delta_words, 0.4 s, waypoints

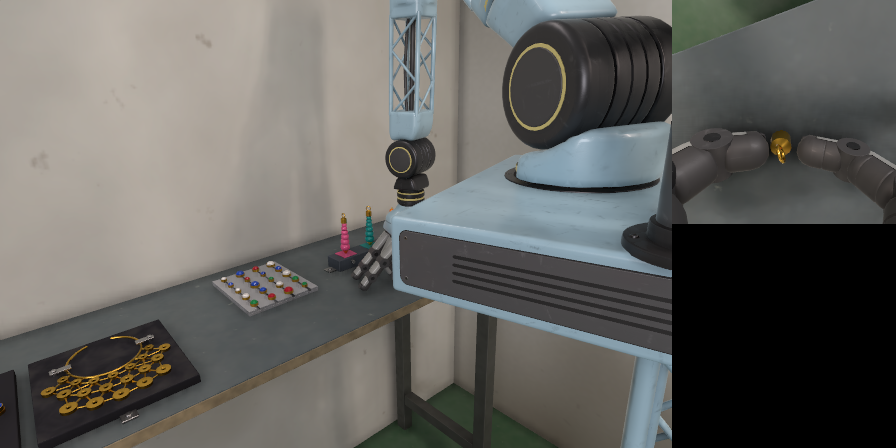R 144 451 951, -1 100 0, -97 -1 -25, 19, tips 0 -23 157, 30 124 157, 0 20 160, -30 123 158. Base. Camera 457, -2 31 95, 100 7 0

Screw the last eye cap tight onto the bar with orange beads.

R down 4 cw 1 close 11t500505500i500500500m500493500r500503497 B500500500
